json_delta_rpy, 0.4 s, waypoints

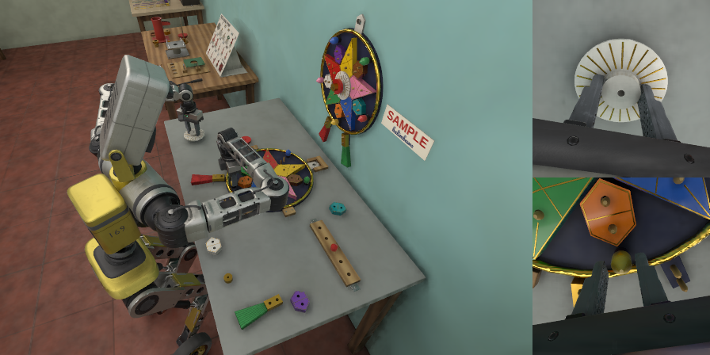R 383 -23 46, 0 0 -100, -36 -93 0, 31. L 451 374 35, 0 0 -100, -40 92 0, 39. Base. Camera -96 -746 900, 48 53 -70, 74 -67 0

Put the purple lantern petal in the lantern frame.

{"right": {"position": {"x": -9.0, "y": -30.1, "z": 28.0}, "rotation": {"roll": 0.1, "pitch": -0.8, "yaw": -5.3}}, "left": {"position": {"x": 8.2, "y": -48.1, "z": 49.6}, "rotation": {"roll": -0.1, "pitch": -0.1, "yaw": 0.5}, "grip": 0.26}}
